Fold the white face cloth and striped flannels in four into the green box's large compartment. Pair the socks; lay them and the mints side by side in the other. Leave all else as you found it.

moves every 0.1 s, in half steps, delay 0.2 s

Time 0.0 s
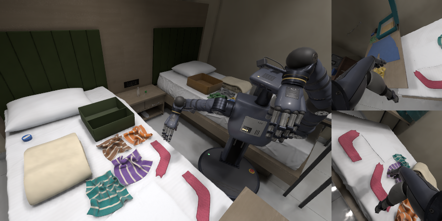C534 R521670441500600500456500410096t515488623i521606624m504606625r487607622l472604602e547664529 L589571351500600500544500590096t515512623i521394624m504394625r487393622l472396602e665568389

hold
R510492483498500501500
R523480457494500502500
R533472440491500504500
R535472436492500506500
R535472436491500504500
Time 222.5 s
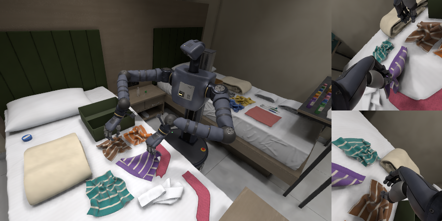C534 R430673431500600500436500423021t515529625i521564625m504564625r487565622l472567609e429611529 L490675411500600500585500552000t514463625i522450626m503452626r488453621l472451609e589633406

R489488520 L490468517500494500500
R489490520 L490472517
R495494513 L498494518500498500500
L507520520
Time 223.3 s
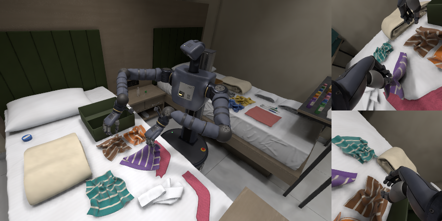C534 R427669437500600500436500423021t515529625i521564625m504564625r487565622l472567609e427610535 L488669419500600500582500557000t514463625i522450626m503452626r488453621l472451609e584632406

L511532519
L510530517
L505518511
hold
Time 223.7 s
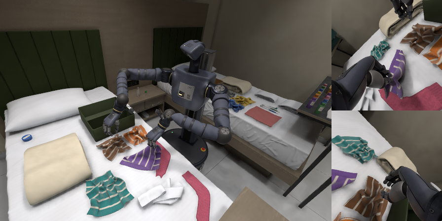C534 R427669437500600500436500423021t515529625i521564625m504564625r487565622l472567609e427610535 L490675423500600500582500557000t514463625i522450626m503452626r488453621l472451609e585636407

hold
hold
hold
R503498508500498500500t500492500i500509500m500508500r500508500l500508500 L498480497498500501500
R509496516500494500500t500486500i500515500m500515500r500514500l500513500 L494460492e497474492
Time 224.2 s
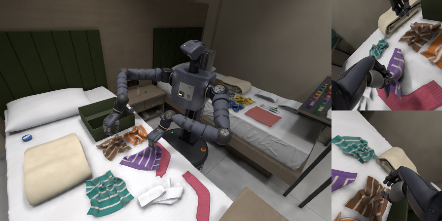C534 R427669437500600500436500423021t515529625i521564625m504564625r487565622l472567609e427610535 L491679425500600500582500557000t514463625i522450626m503452626r488453621l472451609e586637407

R509494520500492500500t500487500r500513500l500513500 L492452489498502504500
R509494520500492500500 L494454487498502504500
R510496517500492500500e496490522 L494454487498502504500
R510496517500492500500 L492454489497502502500
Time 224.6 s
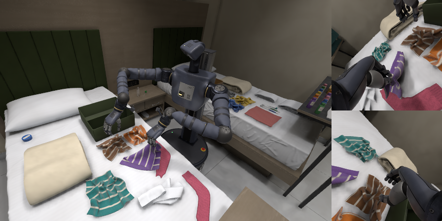C534 R428668441500600500439500421047t515516625i521578625m504578625r487578622l472580610e426610538 L489671423498600499582502556000t514463625i522450626m503452626r488453621l472451609e585633406

R510494517500492500500 L493454490497502502500
R510496517500492500500 L493454490498502504500
R510496517500492500500 L494454487500502503500
R511496519500492500500 L494454487500504503500
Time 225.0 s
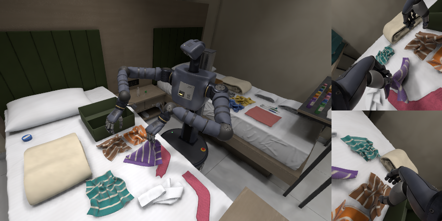C534 R431667444500600500444500417050t515514625i521579625m504579625r487579622l472582610e426608543 L488661421496600497583505555000t514463625i522450626m503452626r488453621l472451609e585628406

R508496519500494500500 L493454490498504504500
R510496517502494499500 L493452490
R512498516502494499500 L497450485498502504500
R514502512500494500500 L505450482496504505500
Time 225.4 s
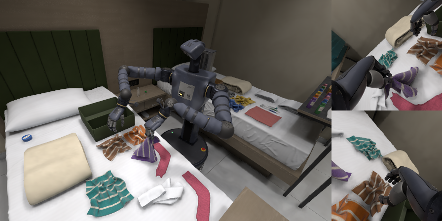C534 R432667448500600500448500414050t515514625i521579625m504579625r487579622l472582610e425608547 L486652419494600496584508553000t514463625i522450626m503452626r488453621l472451609e584624405

R515504511500494500500 L506450481495504506500
R515504511 L506450481496504505500e514472495
R514506512499496498500e499500513 L506450481497502507500
R514504512499494498500 L506450481497502507500
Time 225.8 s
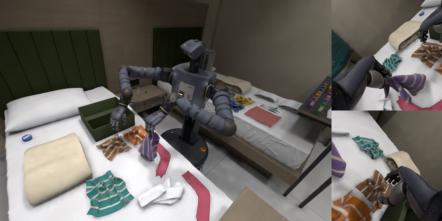C534 R435667451500600501452500412050t515514625i521579625m504579625r487579622l472582610e425609550 L486642415490599493585512551000t514463625i522450626m503452626r488453621l472451609e585620404

R514504512 L506448481496504505500
R514506512501496502500 L506450481496504505500
R514504512500496500500 L505450479497504507500
R512504511500496500500 L505454482498504504500
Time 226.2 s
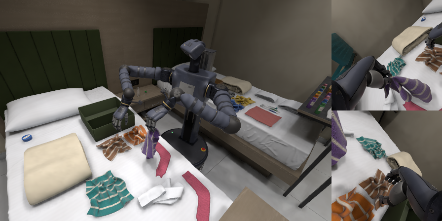C534 R439668454500600500455500411050t515514625i521579625m504579625r487579622l472582610e425609552 L488629410485598491586517548000t514463625i522450626m503452626r488453621l472451609e588614404

R509502506 L505470489498502504500
hold
L500500500500500500500
hold
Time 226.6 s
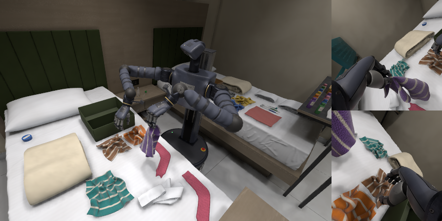C534 R441669456500600500457500410050t515514625i521579625m504579625r487579622l472582610e425609554 L488621407482598490586521546000t514463625i522449626m503452626r488453621l472451609e590611403

hold
hold
hold
hold
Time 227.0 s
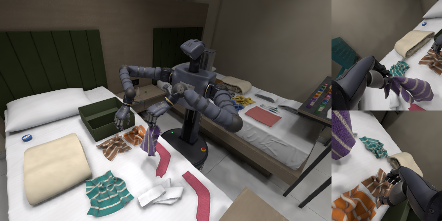C534 R441669456500600500457500410050t515514625i521579625m504579625r487579622l472582610e425609554 L488621407482598490586521546000t514463625i522449626m503452626r488453621l472451609e590611403

hold
hold
hold
hold
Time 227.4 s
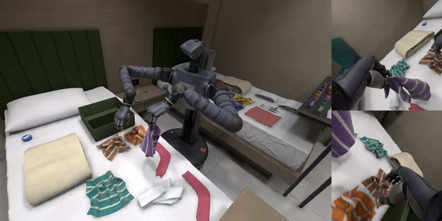C534 R441669455500600500457500410050t515514625i521579625m504579625r487579622l472582610e425609554 L488621407482598490586521546000t514463625i522449626m503452626r488453621l472451609e590611403

hold
hold
hold
hold
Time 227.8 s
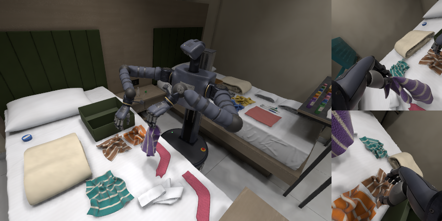C534 R441669455500600500457500410050t515514625i521579625m504579625r487579622l472582610e425609554 L488621407482598490586521546000t514463625i522449626m503452626r488453621l472451609e590611403

hold
hold
hold
hold
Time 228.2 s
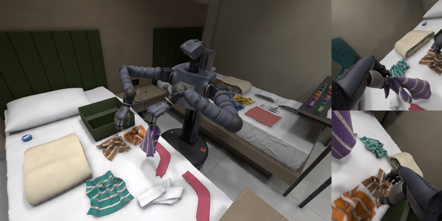C534 R441669455500600500457500410050t515514625i521579625m504579625r487579622l472582610e425609554 L488621407482598490586521546000t514463625i522449626m503452626r488453621l472451609e590611403

hold
hold
hold
hold
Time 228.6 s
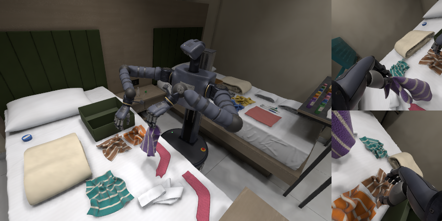C534 R441669455500600500457500410050t515514625i521579625m504579625r487579622l472582610e425609554 L488621407482598490586521546000t514463625i522449626m503452626r488453621l472451609e590611403

hold
hold
hold
hold
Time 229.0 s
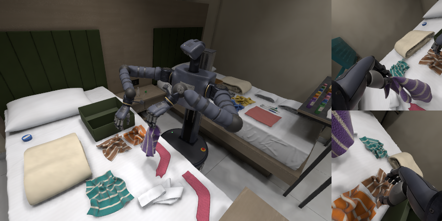C534 R441669455500600500457500410050t515514625i521579625m504579625r487579622l472582610e425609554 L488621407482598490586521546000t514463625i522449626m503452626r488453621l472451609e590611403

hold
R501502504500496500500t500507500i500494500m500494500r500494500l500496500 L484502502
R500504507500492500500t500513500i500488500m500488500r500488500l500490500 L468506503
R500506507500490500500t500513500i500488500m500488500r500487500l500489500 L462508505
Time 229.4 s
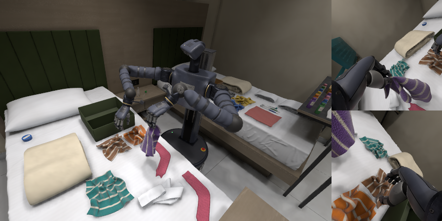C534 R441669456500600500458500409050t515514625i521579625m504579625r487579622l472582610e425609554 L488621407482598490586521546000t514463625i522449626m503452626r488453621l472451609e590611403

R500504507500490500500t500504499i500498500m500499500r500494500 L463506507
R502504506500490500500t502517496i500491498m500496499r500496500l500494500 L465506505
R502504506500490500500t500504499i500497499m500498499 L465506505
R500504507500492500500t502517495i500489497m500493498 L465506505
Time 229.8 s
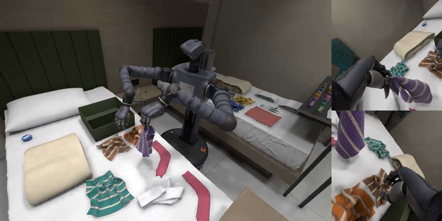C534 R441670457500600500464500407027t515527625i521568625m504568625r487567622l472571610e425610556 L481623408482598490586520546000t514463625i522449626m503452626r488453621l472451609e583611404

R500504507499492498500t499494502i500501501m500498501 L462506505
R502504506499490498500t500504499i500498500m500499500 L463506504
R502506506500490500500t501514495i499493498m500496499 L466508504
R507508500500492500500t499494501i500502501m500500501 L481514501
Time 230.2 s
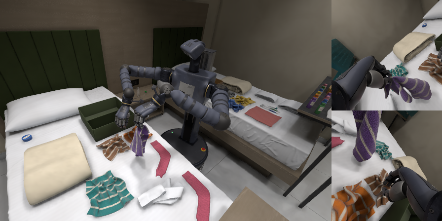C534 R441671458500600500470500405009t516539621i521561624m504564624r487565622l472567610e425610558 L473624409482598490586520546000t514463625i522449626m503452626r488453621l472451609e576611406

R512512496502492499500t499489503m500501501 L497520495
R517514493500492500500 L504522492
R517514493500492500500 L504522492
R515516494500492500500 L504522492
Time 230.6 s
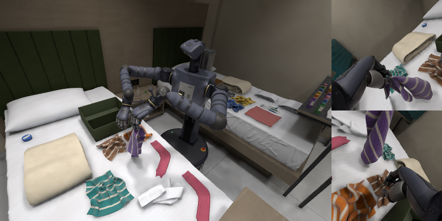C534 R442673459501600500477501403013t515535623i521562625m504564625r487565622l472567610e425611559 L468627409482598490586521546000t514463625i522449626m503452626r488453621l472451609e572613407

R515516494500494500500 L504522492
R513512494500496500500 L510524486
R509506491500496500500 L515524480
R507504490500496500500 L517524478502500499500
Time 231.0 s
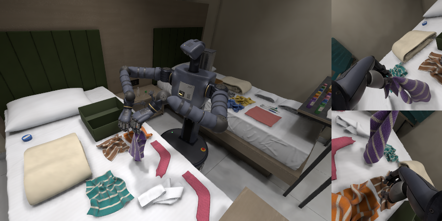C534 R446676457501600500482500402021t515529624i521564625m504565625r487565622l472567610e425612556 L469633407482598490586521546000t514463625i522449626m503452626r488453621l472451609e574616406

R509506491 L517524478
R507506493500498500500 L517522478
R507506493500496500500 L517522478499500498500
R509504491 L517524478e519506496
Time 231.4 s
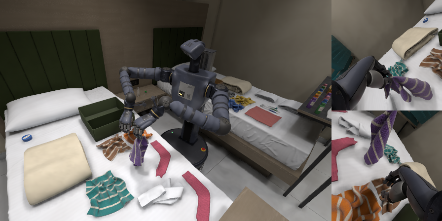C534 R448678455501600500485501401021t515529624i521564625m504565625r487565622l472567610e425613554 L473638402482598491586520546000t514463625i522449626m503452626r488453621l472451609e578619406

R509506491500498500500e501496487 L517524478502500499500e524504495
R506504491500498500500 L517522478502500499500
R507504490500496500500 L515522477
R509506491 L517524478
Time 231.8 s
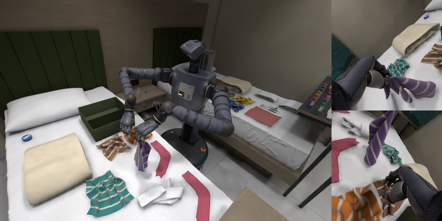C534 R449679453501600501487501401021t515529624i521564625m504565625r487565622l472567610e425613551 L476643397483598491587519546000t514463625i522449626m503452626r488453621l472451609e583621405

R507506493500498500500 L517524478
R507504493498498501500 L517524478502500499500
R509504491498496501500 L515524477
R509506491500496500500 L517524478
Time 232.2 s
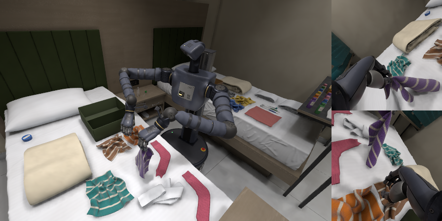C534 R451680451501600501489501401021t515529624i521564625m504565625r487565622l472567610e425613549 L479648393484598491587518546000t514463625i522450626m503452626r488453621l472451609e587624404

R506506491 L515522480499500498500
R504504495 L510512486
hold
hold
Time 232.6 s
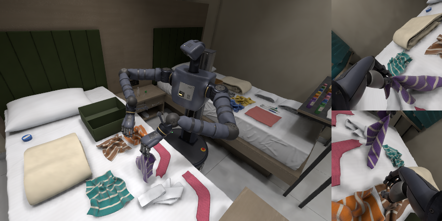C534 R453681449500600500491500400021t515529624i521564625m504565625r487565622l472567610e425614547 L483654388485598491587517547000t514463625i522450626m503452626r488453621l472451609e591626404

hold
hold
hold
L500500503
